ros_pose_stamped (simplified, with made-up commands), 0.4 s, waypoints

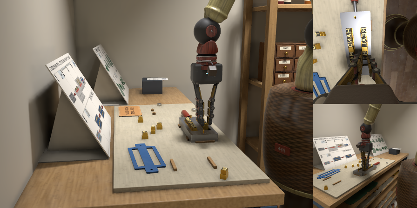R 427 -124 905, 0 1 -100, -92 39 0, 14. Base. Camera 1088 714 1197, -48 -85 -22, -87 50 -1
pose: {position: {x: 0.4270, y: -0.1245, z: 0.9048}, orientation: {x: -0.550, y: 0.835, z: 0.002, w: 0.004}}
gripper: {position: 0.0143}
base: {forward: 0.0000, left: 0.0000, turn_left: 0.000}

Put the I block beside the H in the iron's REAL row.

pose: {position: {x: 0.4270, y: -0.1245, z: 0.9046}, orientation: {x: -0.550, y: 0.835, z: 0.002, w: 0.003}}
gripper: {position: 0.0265}
base: {forward: 0.0002, left: 0.0000, turn_left: 0.000}
